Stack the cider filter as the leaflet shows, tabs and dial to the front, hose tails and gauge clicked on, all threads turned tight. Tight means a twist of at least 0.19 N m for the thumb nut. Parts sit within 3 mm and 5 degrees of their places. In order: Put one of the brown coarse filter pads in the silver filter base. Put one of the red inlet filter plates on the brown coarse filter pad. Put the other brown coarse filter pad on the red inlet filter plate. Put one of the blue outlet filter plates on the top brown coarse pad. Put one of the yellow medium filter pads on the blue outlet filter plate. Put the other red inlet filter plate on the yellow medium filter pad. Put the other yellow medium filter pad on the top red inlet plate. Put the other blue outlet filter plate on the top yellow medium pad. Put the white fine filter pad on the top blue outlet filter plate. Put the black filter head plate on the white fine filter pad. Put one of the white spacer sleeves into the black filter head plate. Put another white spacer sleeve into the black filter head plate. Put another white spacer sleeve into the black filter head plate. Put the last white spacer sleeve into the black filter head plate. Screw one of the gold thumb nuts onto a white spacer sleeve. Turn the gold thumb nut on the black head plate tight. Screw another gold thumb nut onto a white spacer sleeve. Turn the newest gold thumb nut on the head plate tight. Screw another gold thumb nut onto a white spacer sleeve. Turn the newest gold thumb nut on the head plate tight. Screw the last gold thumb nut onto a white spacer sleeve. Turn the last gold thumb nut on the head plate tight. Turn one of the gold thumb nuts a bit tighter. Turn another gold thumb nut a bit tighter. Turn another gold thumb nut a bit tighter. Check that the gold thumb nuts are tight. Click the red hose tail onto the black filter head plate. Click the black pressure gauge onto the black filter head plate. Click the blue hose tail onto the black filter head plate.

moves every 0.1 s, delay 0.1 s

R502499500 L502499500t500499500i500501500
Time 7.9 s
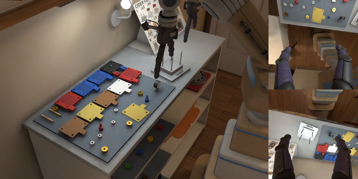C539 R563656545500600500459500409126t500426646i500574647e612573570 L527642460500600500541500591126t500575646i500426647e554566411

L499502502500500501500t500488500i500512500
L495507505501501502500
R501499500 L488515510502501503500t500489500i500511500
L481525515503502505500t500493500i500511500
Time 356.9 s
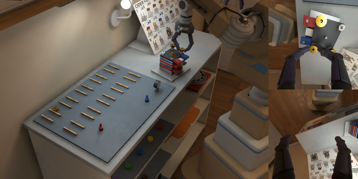C539 R625656607500600500416500445126t500426646i500574647e679573602 L560690567500600500416500554018t500518646i500483646e541592523

L501498499500552500500e501499501
L501498499500553500500e499503501
L501498499500552500500
L501498499500553500500e501500501
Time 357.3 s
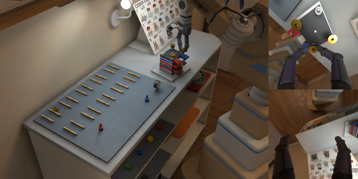C539 R625656607500600500416500445126t500426646i500574647e679573602 L560690567500600500479500598018t500518646i500483646e542590523

L501498499500552500500e499503501
L501498499500551500500
L501498499500553500500e500501501
L502498499500552500500
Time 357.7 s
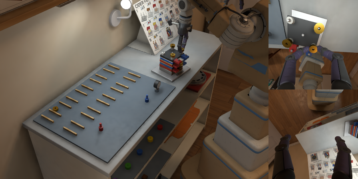C539 R625656607500600500416500445126t500426646i500574647e679573602 L560690567500600500562500578018t500518646i500483646e542590523

L501498499500552500500e500502501
L501498499500553500500
L501498499500553500500e499502500
L501497499500553500500
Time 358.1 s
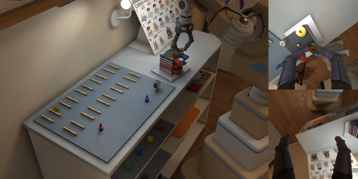C539 R625656607500600500416500445126t500426646i500574647e679573602 L560690567500600500598500520018t500518646i500483646e542590524

L501498499500552500500
L501498499500550500500
L501497499500530500500
L501498499500511500500
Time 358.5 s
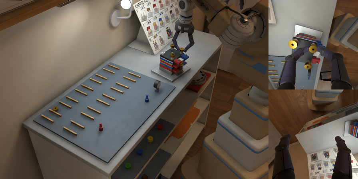C539 R625656607500600500416500446126t500426646i500574647e679573602 L560690567500600500587500451018t500517646i500483646e543588524

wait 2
Lt500491497i500513495
Lt500497499i500505499
Lt500501500i500499500
Lt500503500i500497500
Lt500505500i500495500
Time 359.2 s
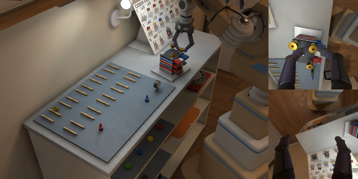C539 R625656607500600500416500445126t500426646i500574647e679573602 L560690567500600500585500448021t500519646i500481647e544588524

Lt500506500i500494500
hold
Li500498500
hold
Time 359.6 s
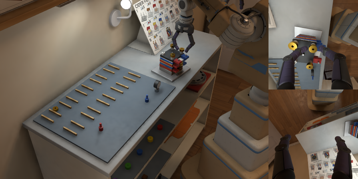C539 R625656607500600500416500446126t500426646i500574647e679573602 L560690567500600500585500448033t500525646i500475647e544588524

hold
L501490499
L499482497500498500500t500501500i500499500
L494484488500484500500
L487490478500469500500
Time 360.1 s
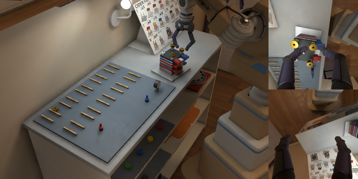C539 R625656607500600500416500445126t500426646i500574647e679573602 L560686566500600500586500449033t500525646i500475647e544585522

L482495471500458500500
L478497465500451500500
L476499462500451500500e469513465
L473499459500452500500e470516461
